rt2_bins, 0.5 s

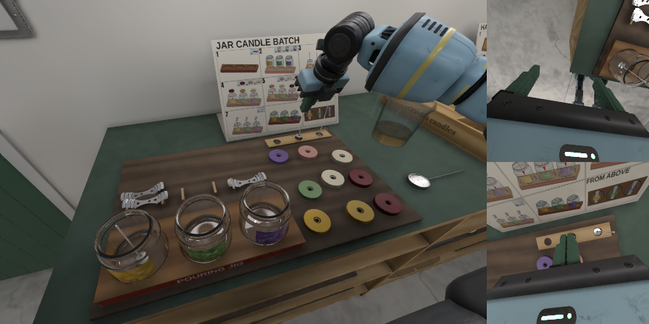R 678 -342 127, 42 0 -91, 0 -100 0, 1. L 405 302 192, 0 1 -100, -1 -100 -1, 98. Base. Head -16 42. Camera 212 -23 405, 71 -20 -68, -28 -96 0

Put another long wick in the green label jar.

0 81 188 161 128 128 128 255 128 128 128 128 128 128 27 128 128 128 128 128
